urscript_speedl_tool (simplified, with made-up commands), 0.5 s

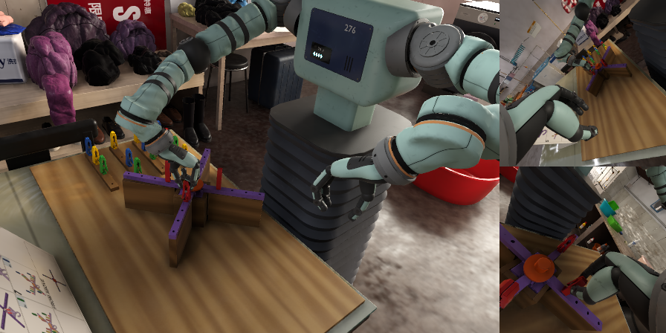R -100 541 709, 3 100 -1, 99 -3 -12, 4, tips 14 28 104, 13 51 105, 6 37 53. L 175 363 446, 0 100 1, 85 1 -53, 31, tips 12 -18 104, 18 -61 105, 4 -62 105. Base. Camera 703, 5 55 83, 100 -9 0

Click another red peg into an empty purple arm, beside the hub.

right: speedl(in_tool([0.015, -0.008, -0.062, 0.00, 0.00, 0.11]), a=5)
right: rq_move(217)
right: set_thumb([-0.001, -0.025, 0.005])
right: set_index([-0.003, 0.029, 0.005])
right: set_middle([0.000, 0.000, 0.004])
left: speedl(in_tool([0.000, 0.000, 0.000, 0.00, 0.00, 0.00]), a=5)
left: rq_move(157)
left: set_thumb([0.000, 0.000, 0.000])
left: set_index([0.000, 0.000, 0.000])
left: set_middle([0.000, 0.000, 0.000])
set_base([0.000, 0.000, 0.000])
